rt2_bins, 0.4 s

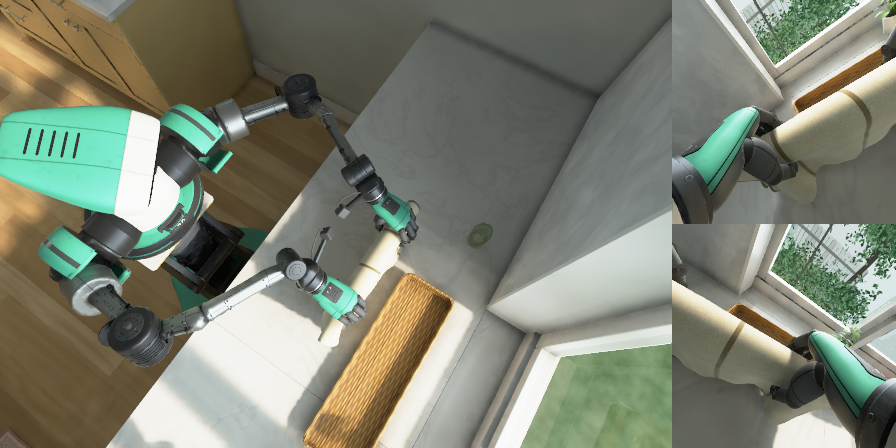R 621 78 1061, 14 10 -99, 99 -3 14, 41, tips 15 20 124, 21 76 125, 4 76 125, -13 77 122, -27 72 109. L 623 279 1062, 15 -11 -98, -99 -2 -15, 44, tips 14 -18 124, 21 -77 125, 3 -76 125, -13 -78 122, -28 -72 109. Base. Camera 715 -87 2082, -21 29 -93, 83 55 -2

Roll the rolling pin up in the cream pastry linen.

0 128 128 128 128 128 128 185 128 128 128 128 128 128 128 128 128 128 128 128 128 128 128 128 128 128 128 128 128 178 128 128 128 128 128 128 128 128 128 128 128 128 128 128 128 128 128 128
